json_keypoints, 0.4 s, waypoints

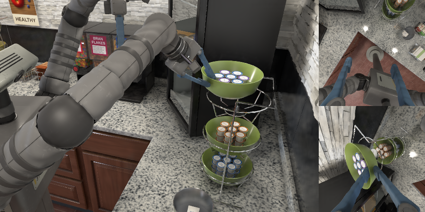R 633 129 471, 63 37 -69, -59 -35 -73, 11. L 342 238 536, 0 0 -100, 21 -98 0, 124. Camera 503 -639 810, -3 87 -50, 100 3 0
{"right": {"points": [557.4, 84.7, 552.8, 641.7, 134.6, 481.8, 623.6, 123.8, 459.3]}, "left": {"points": [341.8, 237.6, 656.3, 356.5, 167.0, 536.4, 327.0, 308.0, 536.3]}}

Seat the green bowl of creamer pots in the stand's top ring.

{"right": {"points": [564.2, 85.7, 544.0, 647.0, 133.3, 470.4, 634.3, 125.7, 454.5]}, "left": {"points": [341.3, 237.4, 656.5, 356.1, 166.9, 536.5, 326.6, 307.9, 536.4]}}
